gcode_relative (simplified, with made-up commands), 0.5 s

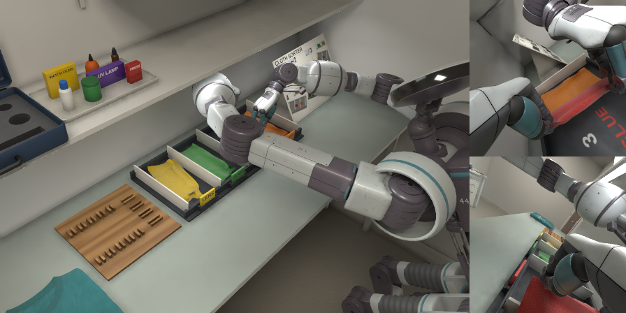R 750 23 117, -1 30 -95, -4 95 30, 0, tips 19 49 152, 32 55 152, 5 63 156. L 925 21 117, 5 1 -100, -4 100 1, 0, tips 19 -46 154, 26 -64 155, 7 -60 154. Base. Camera -147 1130 1131, 53 -57 -63, -72 -69 2

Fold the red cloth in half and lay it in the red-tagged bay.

T1 G91 G1 X-0.8 Y22.3 Z-22.5 A0.3 B0.0 C0.0 S0.0
T2 G91 G1 X-0.9 Y22.1 Z-21.7 A6.4 B0.2 C0.0 S0.0
